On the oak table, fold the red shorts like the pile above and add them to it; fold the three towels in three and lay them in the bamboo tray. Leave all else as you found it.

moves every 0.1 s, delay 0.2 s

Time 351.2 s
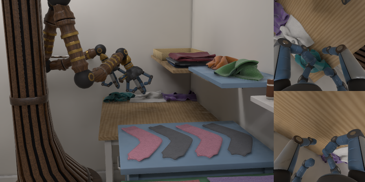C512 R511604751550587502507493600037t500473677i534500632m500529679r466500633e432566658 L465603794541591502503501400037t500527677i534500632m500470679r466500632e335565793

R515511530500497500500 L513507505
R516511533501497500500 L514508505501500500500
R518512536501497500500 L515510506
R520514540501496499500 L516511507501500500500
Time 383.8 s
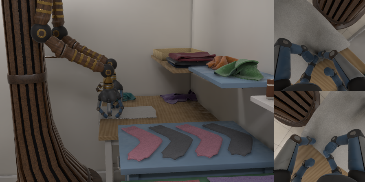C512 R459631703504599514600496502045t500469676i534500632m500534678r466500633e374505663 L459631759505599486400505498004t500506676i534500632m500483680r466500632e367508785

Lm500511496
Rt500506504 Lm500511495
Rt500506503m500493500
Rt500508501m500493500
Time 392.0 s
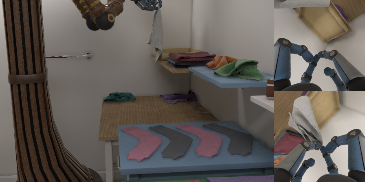C512 R533468767566574513574433507004t500492678i534500632m501515681r466500633e454490692 L528468824567574499426567493000t500506676i534500632m501490678r466500632e428491776

hold
hold
hold
hold
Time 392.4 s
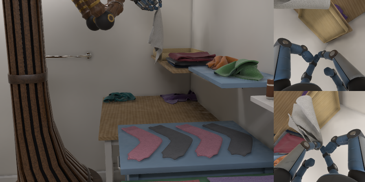C512 R533468767566574513574433507004t500492678i534500632m501515681r466500633e454490692 L528468824567574499426567493000t500506676i534500632m501490678r466500632e428491776

hold
hold
hold
hold
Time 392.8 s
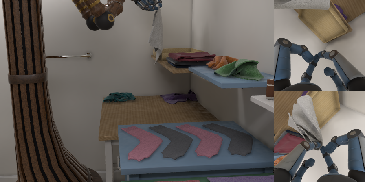C512 R533468767566574513574433507004t500492678i534500632m501515681r466500633e454490692 L528468824567574499426567493000t500506676i534500632m501490678r466500632e428491776

hold
hold
hold
hold
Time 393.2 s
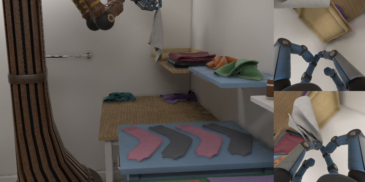C512 R533468767566574513574433507004t500492678i534500632m501515681r466500633e454490692 L528468824567574499426567493000t500506676i534500632m501490678r466500632e428491776

hold
hold
hold
hold
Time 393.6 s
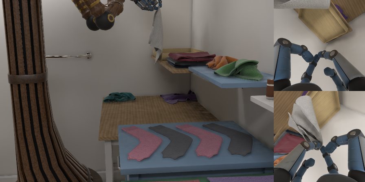C512 R533468767566574513574433507004t500492678i534500632m501515681r466500633e454490692 L528468824567574499426567493000t500506676i534500632m501490678r466500632e428491776

hold
hold
hold
hold
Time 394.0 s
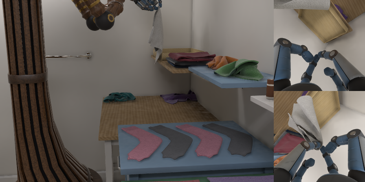C512 R533468767566574513574433507004t500492678i534500632m501515681r466500633e454490692 L528468824567574499426567493000t500506676i534500632m501490678r466500632e428491776

hold
hold
hold
hold
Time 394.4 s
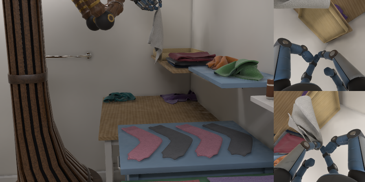C512 R533468767566574513574433507004t500492678i534500632m501515681r466500633e454490692 L528468824567574499426567493000t500506676i534500632m501490678r466500632e428491776

hold
hold
hold
hold
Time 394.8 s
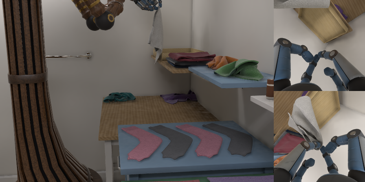C512 R533468767566574513574433507004t500492678i534500632m501515681r466500633e454490692 L528468824567574499426567493000t500506676i534500632m501490678r466500632e428491776

hold
hold
hold
hold
